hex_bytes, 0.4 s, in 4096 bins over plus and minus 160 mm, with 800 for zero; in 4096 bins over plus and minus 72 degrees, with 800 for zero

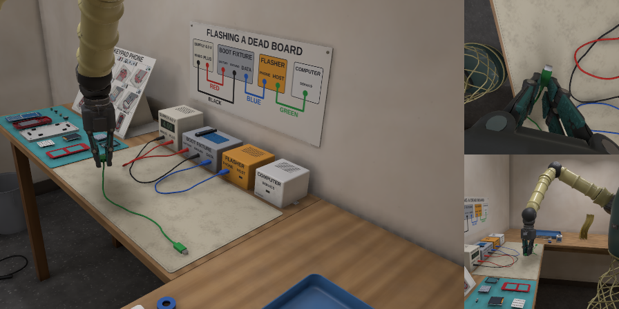R -333 488 1027, 0 100 1, 94 -1 35, 15. Camera 1371, 2 41 91, 100 -4 0

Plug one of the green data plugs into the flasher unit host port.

672A7A7F780B805B3AFFF
